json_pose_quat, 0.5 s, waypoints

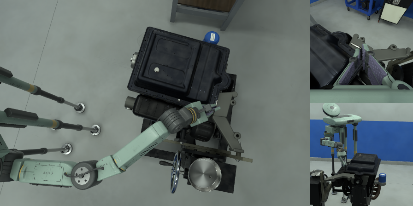R 510 830 1008, 20 78 -59, 97 -23 2, 4. Camera 476 552 1885, -14 9 -99, 56 83 0
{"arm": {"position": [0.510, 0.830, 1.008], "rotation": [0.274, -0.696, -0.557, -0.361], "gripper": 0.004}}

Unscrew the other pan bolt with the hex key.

{"arm": {"position": [0.510, 0.830, 1.000], "gripper": 0.000}}
